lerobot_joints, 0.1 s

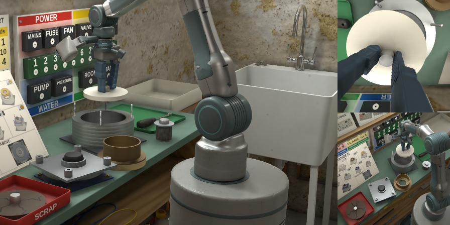R joints 21 18 100 0 61 1, 514 -187 185, 1 -1 -100, 38 93 -1, 26. Torso joints 75. Base. Camera -357 1470 632, 34 -90 -27, -93 -36 4
{"j1.pos": 21.1, "j2.pos": 18.0, "j3.pos": 99.9, "j4.pos": -0.3, "j5.pos": 61.2, "j6.pos": 1.4, "grip.pos": 29, "t1.pos": 75.3, "forward.pos": 0.0, "left.pos": 0.0, "turn_left.pos": 0.0}

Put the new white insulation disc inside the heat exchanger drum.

{"j1.pos": 18.8, "j2.pos": 17.8, "j3.pos": 104.0, "j4.pos": 0.1, "j5.pos": 57.7, "j6.pos": 3.5, "grip.pos": 0, "t1.pos": 75.2, "forward.pos": 0.0, "left.pos": 0.0, "turn_left.pos": 0.0}
